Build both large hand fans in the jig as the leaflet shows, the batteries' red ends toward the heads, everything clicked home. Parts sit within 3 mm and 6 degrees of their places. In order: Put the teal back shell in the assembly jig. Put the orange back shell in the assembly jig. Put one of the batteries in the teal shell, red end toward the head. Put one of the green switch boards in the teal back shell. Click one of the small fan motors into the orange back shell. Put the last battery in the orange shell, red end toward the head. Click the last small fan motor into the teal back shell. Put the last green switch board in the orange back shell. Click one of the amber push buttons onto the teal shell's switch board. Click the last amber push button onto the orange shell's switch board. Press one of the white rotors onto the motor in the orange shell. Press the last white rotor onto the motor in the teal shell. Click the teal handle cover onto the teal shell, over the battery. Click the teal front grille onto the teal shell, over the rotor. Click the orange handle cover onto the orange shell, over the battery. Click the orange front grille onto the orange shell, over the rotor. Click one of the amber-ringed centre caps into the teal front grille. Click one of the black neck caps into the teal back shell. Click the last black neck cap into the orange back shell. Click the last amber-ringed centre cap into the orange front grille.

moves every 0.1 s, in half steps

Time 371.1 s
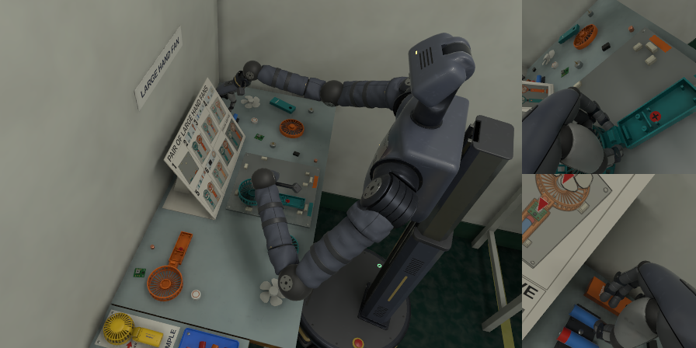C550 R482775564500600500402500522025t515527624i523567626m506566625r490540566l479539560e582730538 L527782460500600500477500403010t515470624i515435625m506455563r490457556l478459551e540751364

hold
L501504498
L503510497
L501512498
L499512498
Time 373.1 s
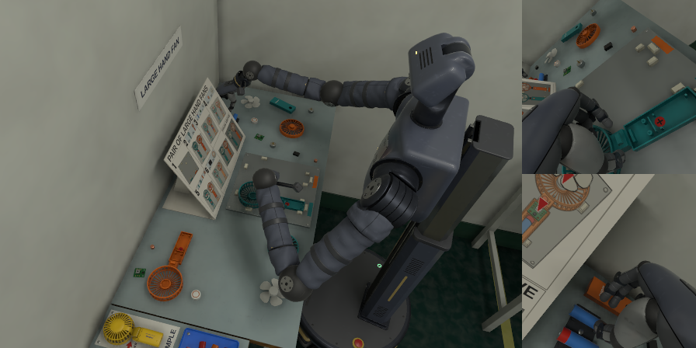C550 R482775564500600500402500522025t515527624i523567626m506566625r490540566l479539560e582730538 L527779460500600500481500402021t515478624i515428625m506456567r490459559l478460554e540751363

L480418481500468500500m500500506r500500502
L463430467500464500500m500500502r500500502l500500502e493484481
L447448453500464500500m500500502
L438474443499462498500m500500502r500500502
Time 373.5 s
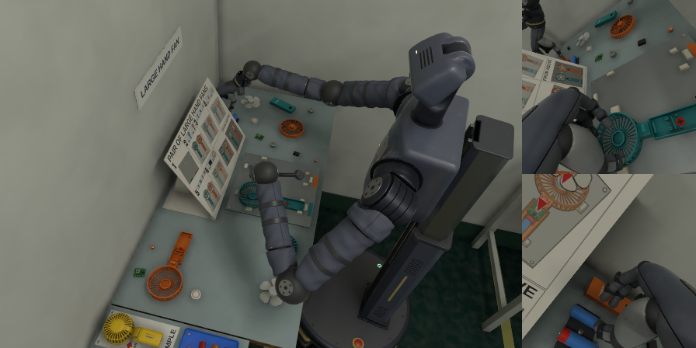C550 R482775564500600500402500522025t515527624i523567626m506566625r490540566l479539560e582730538 L519764453499600500507500400022t515479624i515428625m506456571r490459563l478460557e538747358

L432496438499462498500m500501503r500500502l501500502
L430508437500464500500r500500502
L430512437501464502500
L430514439500462500500r500501501
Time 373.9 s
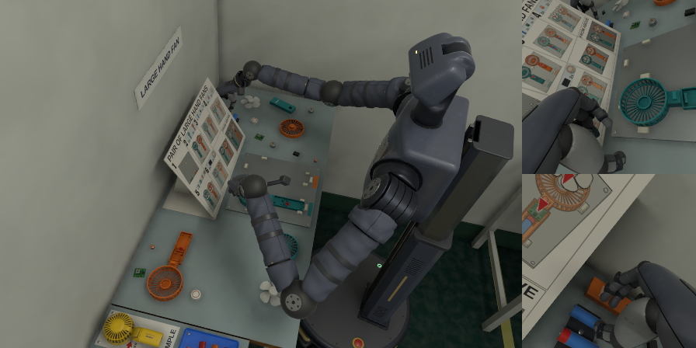C550 R482775564500600500402500522025t515527624i523567626m506566625r490540566l479539560e582730538 L504765439500600500535500406022t515479624i515428625m507457574r490459565l479460559e541743348

L430516439498462501500r500501501
L430514439498464501500
L430514439500464500500l500501501
L430514439500462500500
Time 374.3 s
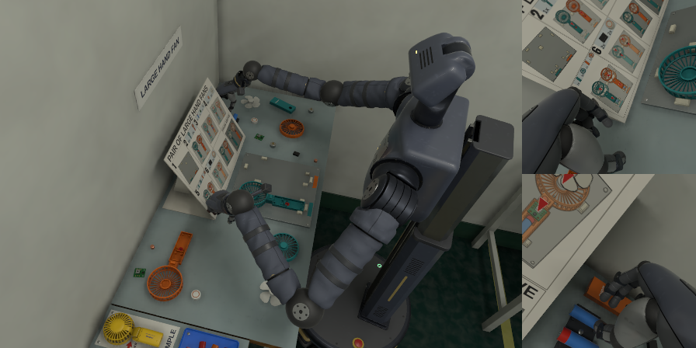C550 R482775564500600500402500522025t515527624i523567626m506566625r490540566l479539560e582730538 L490767427501600500557500418022t515479624i515428625m507457574r490460566l479460559e544741342

L430514437499462502500
L430514437499464502500e505502496
L430514439500464500500
L430514439500462500500
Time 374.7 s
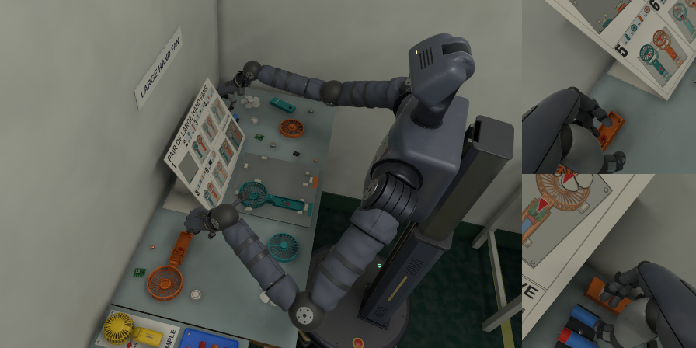C550 R482775564500600500402500522025t515527624i523567626m506566625r490540566l479539560e582730538 L474771414500600500578500437022t515479624i515428625m507457574r490460566l478461560e545741341

L430512439499462502500
L432512438498464501500
L433514440500464500500
L441512448501468502500
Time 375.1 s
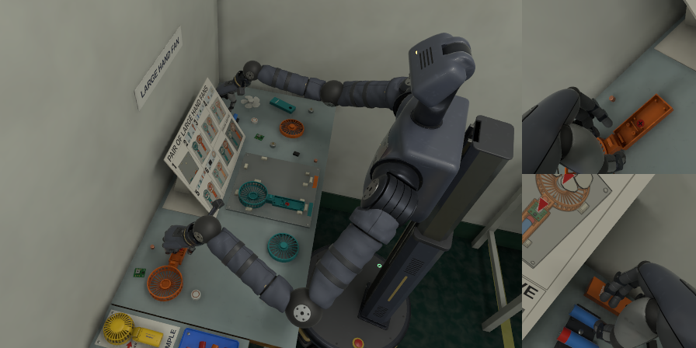C550 R482775564500600500402500522025t515527624i523567626m506566625r490540566l479539560e582730538 L459774400501600500593499462022t515479624i515428625m507457574r490460566l478461560e543741343

L455508461499476502500
L476502480498488501500
hold
L500500500
